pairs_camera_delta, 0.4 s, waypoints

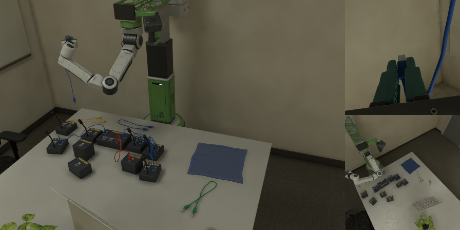R -681 -507 2234, -18 -50 85, -98 12 -14, 14. Base. Camera 1314, -3 -86 -51

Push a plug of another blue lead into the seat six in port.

position x=+0 y=-1 z=+1 rotation rx=-0.2 ry=+0.2 rz=+0.1 grip=-14 | base forward=+0 left=+0 turn_left=+0.0
